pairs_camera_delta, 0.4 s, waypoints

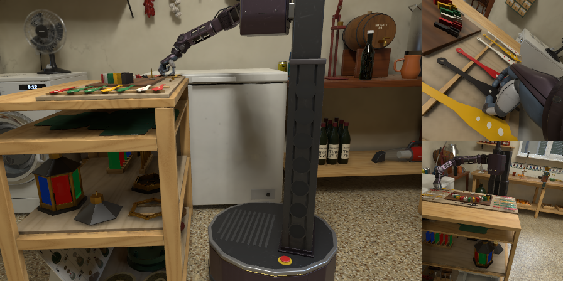R -231 -339 1602, 2 99 10, -100 3 -1, 12, tips 14 20 91, 15 54 92, 5 37 59, -8 33 53, -18 33 48. Base. Camera 944, -2 -96 -27

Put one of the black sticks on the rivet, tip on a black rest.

position x=-1 y=-34 z=-10 grip=-2 thumb thumb_x=+0 thumb_y=+1 thumb_z=-1 index index_x=+0 index_y=-2 index_z=+0 middle middle_x=+0 middle_y=+0 middle_z=-2 ring ring_x=+0 ring_y=+1 ring_z=-1 little little_x=+0 little_y=+1 little_z=-1 | base forward=+0 left=+0 turn_left=+0.0
